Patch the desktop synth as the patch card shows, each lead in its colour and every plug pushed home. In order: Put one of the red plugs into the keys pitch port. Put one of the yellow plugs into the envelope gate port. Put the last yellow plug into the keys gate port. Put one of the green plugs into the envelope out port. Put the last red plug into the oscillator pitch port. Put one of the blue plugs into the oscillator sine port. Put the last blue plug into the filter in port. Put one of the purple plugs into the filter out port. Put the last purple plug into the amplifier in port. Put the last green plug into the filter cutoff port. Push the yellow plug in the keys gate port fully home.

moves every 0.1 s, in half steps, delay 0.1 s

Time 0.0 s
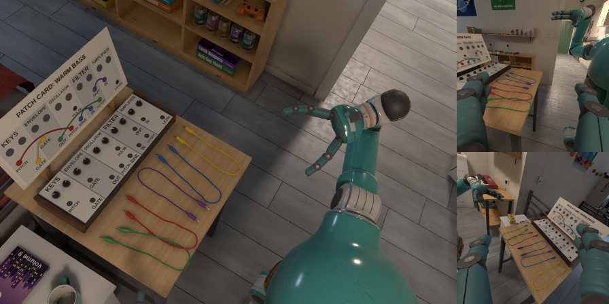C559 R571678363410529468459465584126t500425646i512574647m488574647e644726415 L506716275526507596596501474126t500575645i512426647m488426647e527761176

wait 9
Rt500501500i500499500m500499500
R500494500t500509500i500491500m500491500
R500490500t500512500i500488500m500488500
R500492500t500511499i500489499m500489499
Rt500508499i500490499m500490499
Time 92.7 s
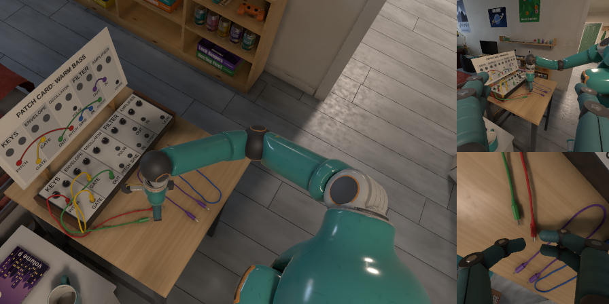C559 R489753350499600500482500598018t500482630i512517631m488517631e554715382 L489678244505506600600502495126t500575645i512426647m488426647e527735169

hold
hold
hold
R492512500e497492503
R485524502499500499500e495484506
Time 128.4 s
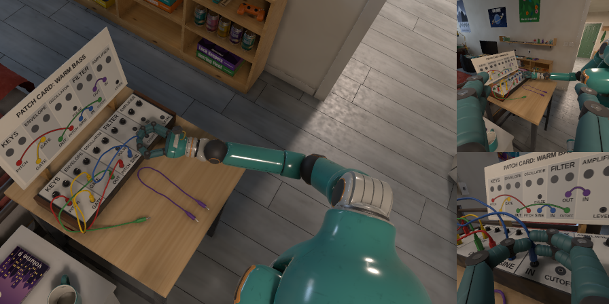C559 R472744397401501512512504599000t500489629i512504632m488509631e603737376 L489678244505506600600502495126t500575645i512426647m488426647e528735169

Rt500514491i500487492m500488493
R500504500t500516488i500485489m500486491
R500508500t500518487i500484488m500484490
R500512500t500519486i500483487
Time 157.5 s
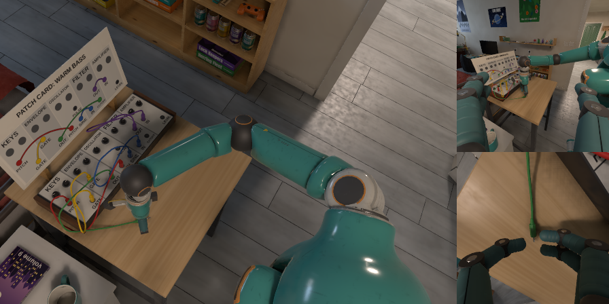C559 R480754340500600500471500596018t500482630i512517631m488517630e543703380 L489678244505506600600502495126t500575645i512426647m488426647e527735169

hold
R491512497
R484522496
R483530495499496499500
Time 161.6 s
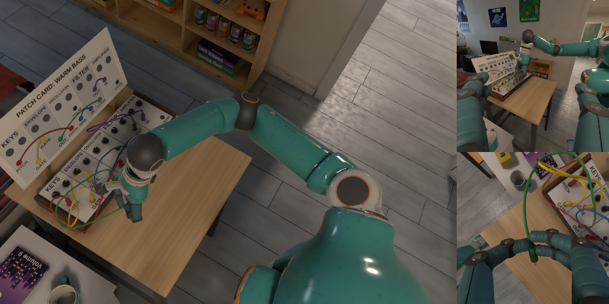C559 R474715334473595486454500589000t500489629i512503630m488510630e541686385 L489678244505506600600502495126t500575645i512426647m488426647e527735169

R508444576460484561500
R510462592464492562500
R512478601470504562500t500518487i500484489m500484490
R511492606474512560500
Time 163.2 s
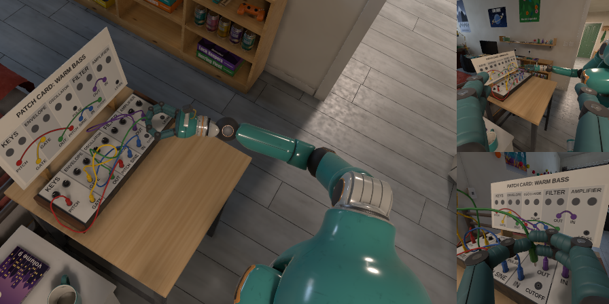C559 R478730404400500505505500600000t500489629i512503631m488510631e608733380 L489678244505506600600502495126t500575645i512426647m488426647e527735169

R493550504m500488493
R494538503
R496528502
hold
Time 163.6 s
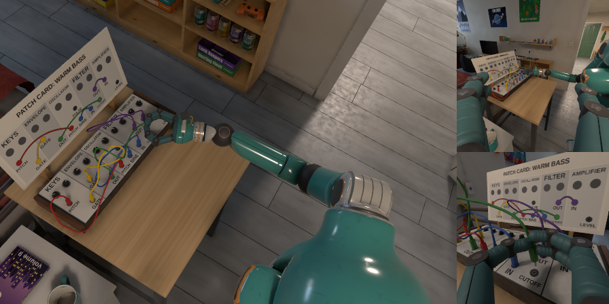C559 R476740406400500505505500600000t500489629i512503631m488510631e602742370 L489678244505506600600502495126t500575645i512426647m488426647e527735169

R499502499
hold
hold
R501504501489500500500
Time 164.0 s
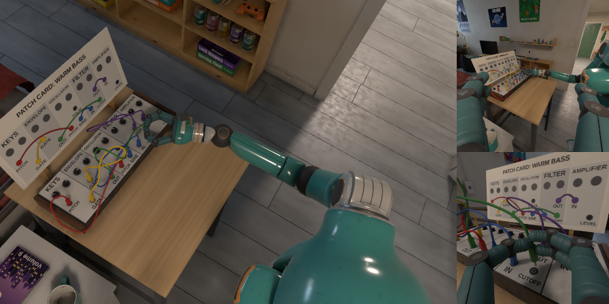C559 R476741406400500505505500600000t500489629i512503631m488510631e601742369 L489678244505506600600502495126t500575645i512426647m488426647e527735169

R503508500479500499500
R503510500484500499500
R501508501494500500500
R500506500
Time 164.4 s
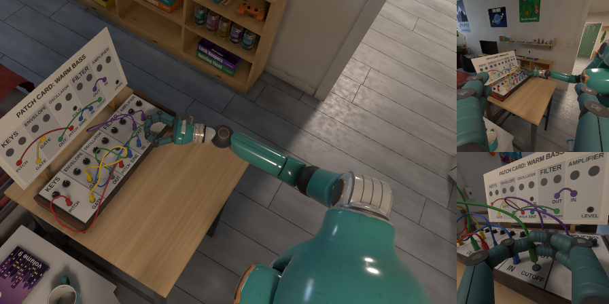C559 R477743406400501505505510599000t500489629i512503631m488510631e602742369 L489678244505506600600502495126t500575645i512426647m488426647e527735169

R500504500
R500506500
R500508500
R500506500
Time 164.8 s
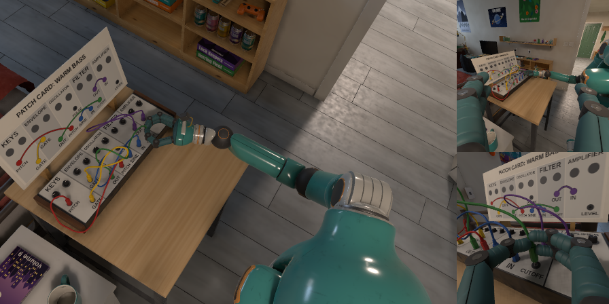C559 R477744406400500505505511599000t500489629i512503631m488510631e601743368 L489678244505506600600502495126t500575645i512426647m488426647e527735169

Rt500514490i500487491m500487492
Rt500516489i500486490m500485491
Rt500518487i500485489m500484490
Ri500484488m500483489
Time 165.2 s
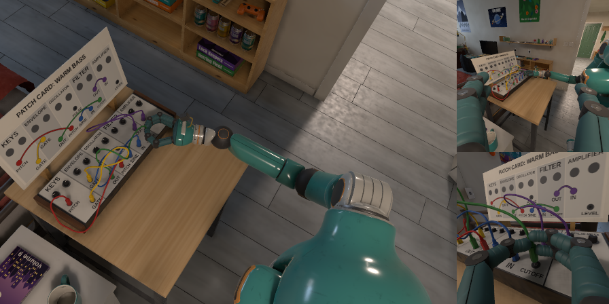C559 R477744406400500505505510599000t500489629i512503631m488510631e601743367 L489678244505506600600501495126t500575645i512426647m488426647e528735169

R500508500m500483490
R500512500
R500516500
R501522499
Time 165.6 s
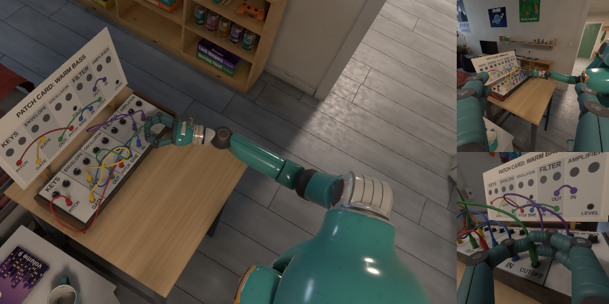C559 R477745406400500505505510599000t500489629i512502631m488510631e601744367 L489678244505506600600502495126t500575645i512426647m488426647e528735169

R501524499
R503530500
R503536500
R504540498
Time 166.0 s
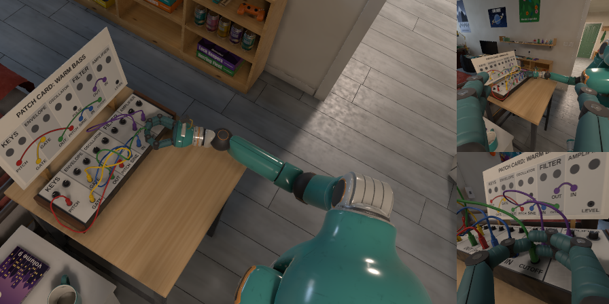C559 R477747406400499505505510599000t500489629i512502631m488510631e599745365 L489678244505506600600501495126t500575645i512426647m488426647e528735169

R504536498
hold
R501528499
R501518499
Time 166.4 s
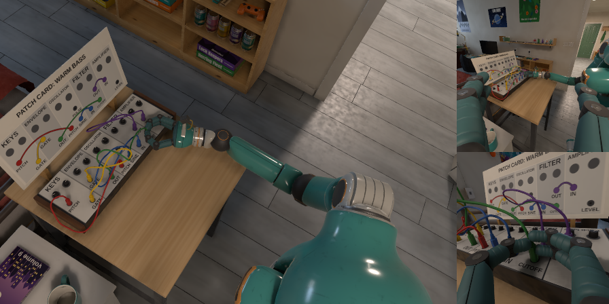C559 R477747406400499505505510599000t500489629i512502631m488510631e598745364 L489679244505506600600501495126t500575645i512426647m488426647e528735169

R500510500
R500502500
hold
hold
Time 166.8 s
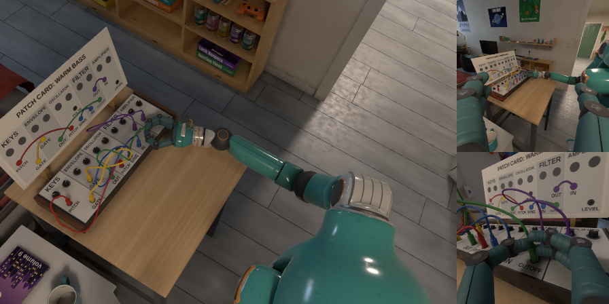C559 R477747406400501505505511599000t500489629i512502631m488510631e600744366 L489678244505506600600501495126t500575645i512426647m488426647e527735169

hold
hold
hold
Rt500513491i500491492m500489493
Rt500502497i500504497m500499497
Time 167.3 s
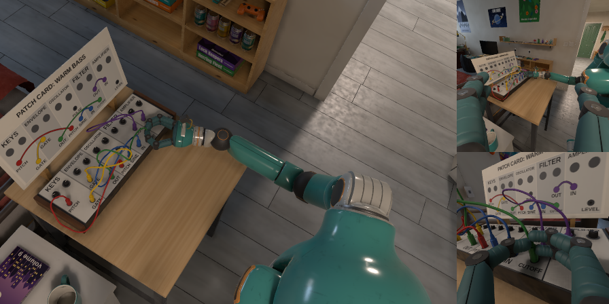C559 R477747406400500505505510599000t500489629i512502631m488510631e600745365 L489678244505506600600502495126t500575645i512426647m488426647e527735169

Rt500493501i500513500m500506500
Rt500492501i500514500m500507500
R500502500t500492501m500507500
Rt500496500i500505500m500503500
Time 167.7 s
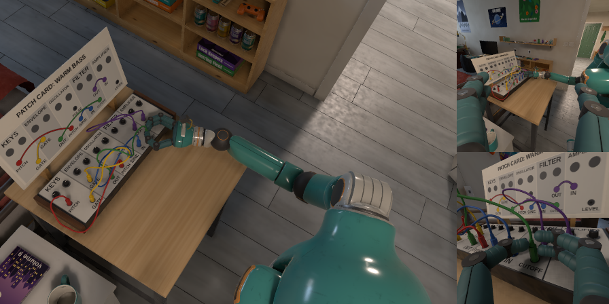C559 R477747406400500505505510599012t500484629i512513630m488514630e600745365 L489678244505506600600502495126t500575645i512426647m488426647e527735169

Rt500499500i500501500
R501500499t500501500
R511500500
R523498499
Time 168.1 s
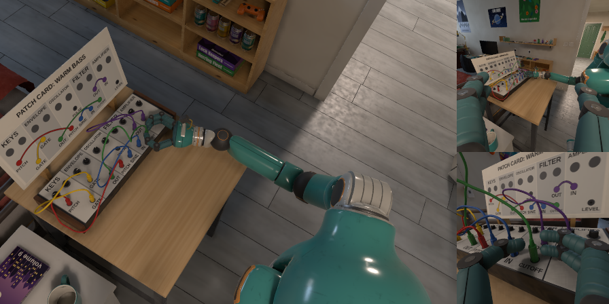C559 R477747406400500505505510599019t500481629i512517631m488518630e600745365 L489678244505506600600502495126t500575645i512426647m488426647e527735169

R534492499
R544488500
R555480499499498499500
R561472499500494497500e567476522
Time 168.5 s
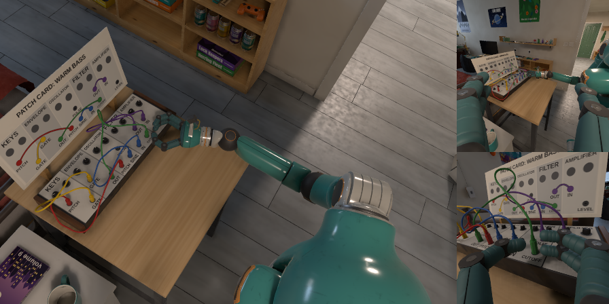C559 R484745405400500505505510599018t500482629i512517631m488517630e607744365 L489678244505506600600502495126t500575645i512426647m488426647e527735169

R568460500501486490500
R575450501504478481500
R581440501507480469500e589398577
R581434501508488459500e592364583
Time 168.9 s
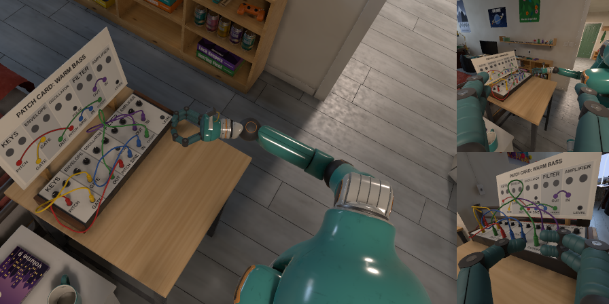C559 R498736405400508496497509600018t500482629i512517631m488517630e624734375 L489678244505506600600502495126t500575645i512426647m488426647e527735169

R575436499510498454500e582330582
R568446495510506454500e563322564
R558456494507512454500e540344542
R549472494505514453500
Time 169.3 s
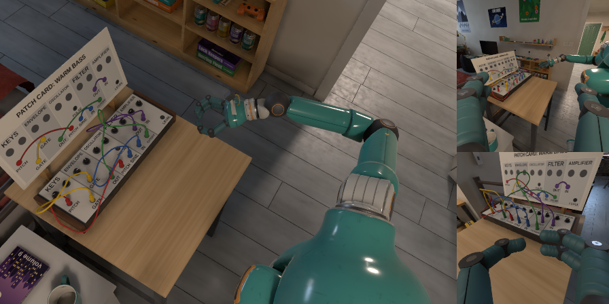C559 R515724404409540495496503600018t500482629i512517631m488517630e641700391 L489678244505506600600502495126t500575645i512426647m488426647e527735169

R537492499504512463500
R527512500502508477500
R514512502501504490500
hold
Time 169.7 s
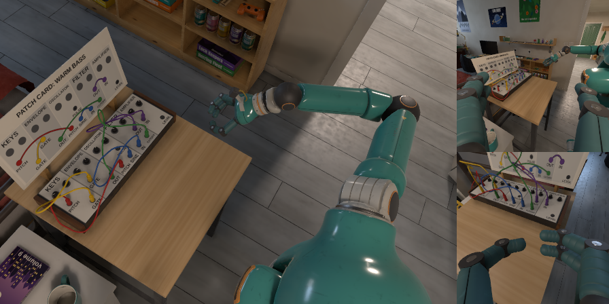C559 R523722403422563504505500600018t500482629i512517631m488517630e643683394 L489678244505506600600501495126t500575645i512426647m488426647e528735169

hold
hold
R488500489501498501500t500497500i500503500m500503500
R478498477503498506500
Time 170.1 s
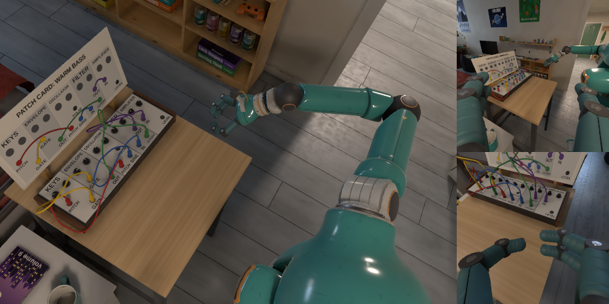C559 R524723403423564504505500600018t500482629i512517631m488518630e643683394 L489678244505506600600502495126t500575645i512426647m488426647e528735169

R468502467506500511500m500502500
R459508462506502517500
R450512451504504520500
R443514444502506521500
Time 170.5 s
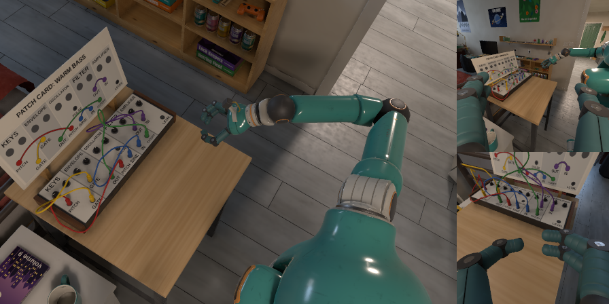C559 R516724396418556507506496600024t500479629i512520631m488520630e640689395 L489678244505506600600502495126t500575645i512426647m488426647e528735169

R434516436498510523500e441628475
R425520428494514521500e423642459
R415522421491516522500e404650436
R409520416489518520500e392644411
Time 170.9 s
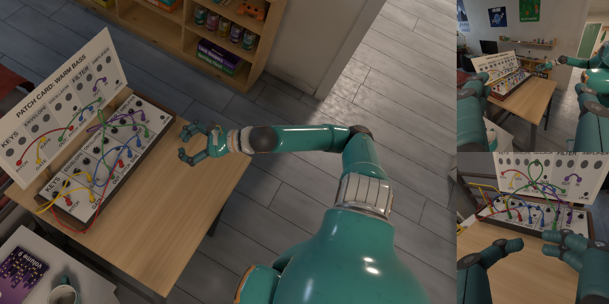C559 R501728382411543513515500599024t500479629i512520631m488520630e627715390 L489678244505507600600502495126t500575645i512426647m488426647e527735169

R409526413488522516500e386628391
R409524413488524513500e384604378
R413524417492526509500e391580374
R419522422497526506500e401554375
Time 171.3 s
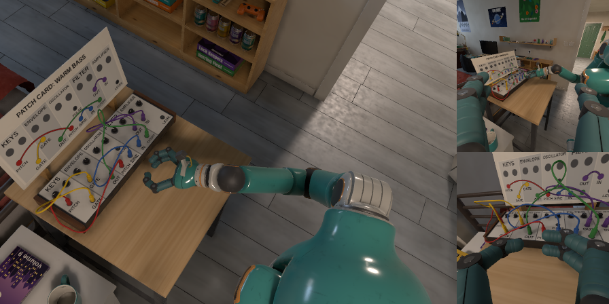C559 R481733364409534525530512595024t500479629i512520631m488520630e603743368 L489678244505507600600501495126t500575645i512426647m488426647e527735169

R428520430504526504500e412534383
R437518439511526502500e425518395
R446518447516522501500e437506415
R454512455516518501500e447498434
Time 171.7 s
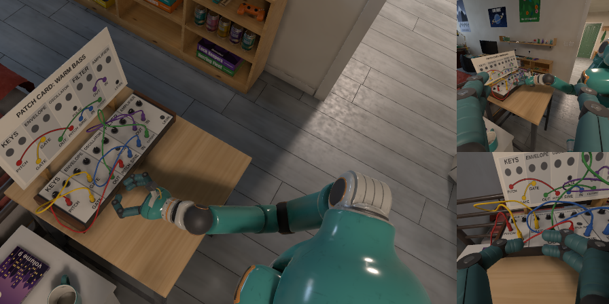C559 R466738350415531543548508587024t500479629i512520631m488520630e583751343 L489678244505506600600501495126t500575645i512426647m488426647e527735169

R465514464513512498500e460494455
R472512474510506498500e471494473
R485506486506502500500e484496488
R496504496
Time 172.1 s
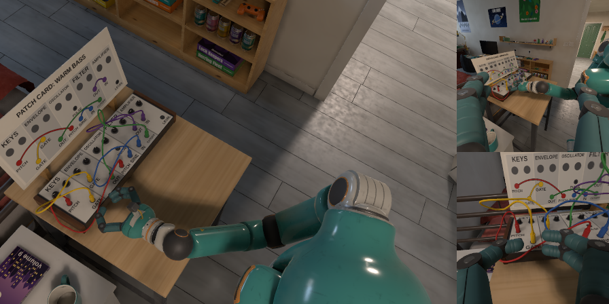C559 R458740343419527552554500584024t500479629i512520631m488520630e573750332 L489678244505506600600502495126t500575645i512426647m488426647e527735169

hold
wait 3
R500502503
hold
hold
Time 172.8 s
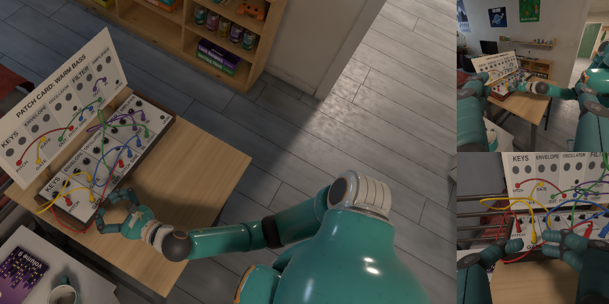C559 R458740343419527552554500584024t500479629i512520631m488520630e573750332 L489678244505506600600502495126t500575645i512426647m488426647e527735169

hold
R488510510
R474520519501502499500
R467522524
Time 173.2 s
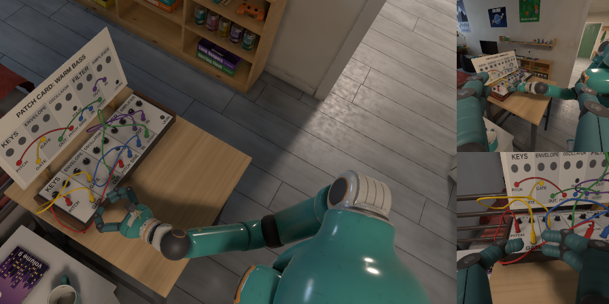C559 R457742345419527552555500584024t500479629i512520631m488520630e572750332 L489678244505506600600502495126t500575645i512426647m488426647e527735169

R467518521
R470516518
R474514517e481490515
R479514513
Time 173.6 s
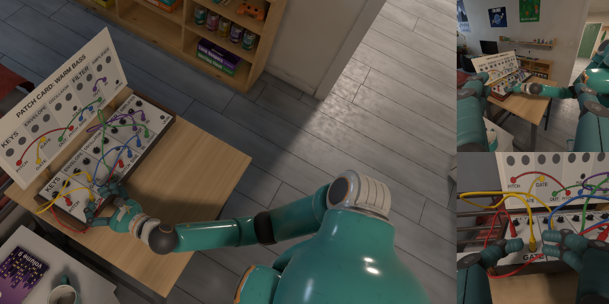C559 R450746349420527553555500583024t500479629i512520631m488520630e568748334 L489678244505506600600502495126t500575645i512426647m488426647e527735169

R483510512
R489506506
R494502503
hold
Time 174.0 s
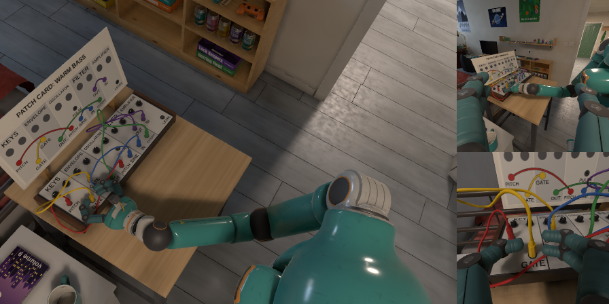C559 R447748351420527553555500583024t500479629i512520631m488520630e565747336 L489678244505506600600501495126t500575645i512426647m488426647e527735169

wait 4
R499500499m500501501
hold
hold
hold
Rt500505500i500495500m500495500
hold
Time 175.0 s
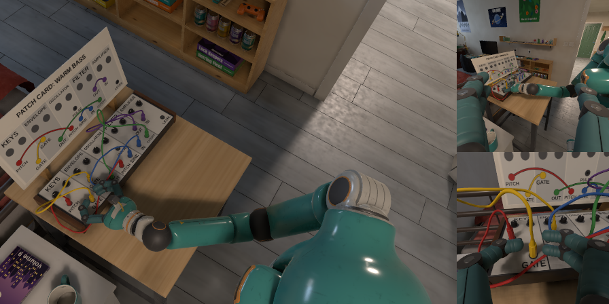C559 R447748351420528553555500583024t500479629i512520631m488520631e565747335 L489678244505506600600502495126t500575645i512426647m488426647e527735169

Ri500495500m500494500
Rt500503500i500495500m500494500
Ri500495500m500494500
Rt500503500i500495500m500494499
